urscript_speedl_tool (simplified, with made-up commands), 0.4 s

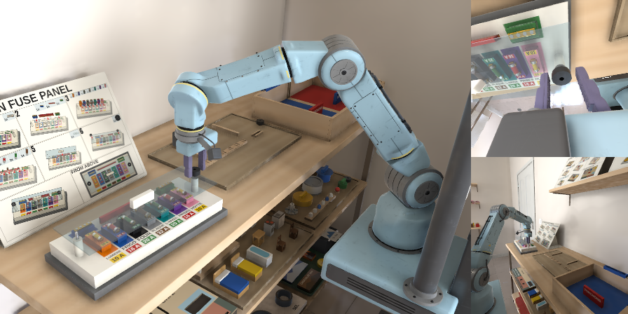R -79 564 985, 0 100 -1, 61 1 80, 38. Base. Camera 677, 2 47 88, 100 -5 0

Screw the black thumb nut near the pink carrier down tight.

speedl(in_tool([-0.032, 0.015, 0.000, -0.01, 0.00, -2.12]), a=5)
rq_move(122)
set_base([0.000, 0.000, 0.000])
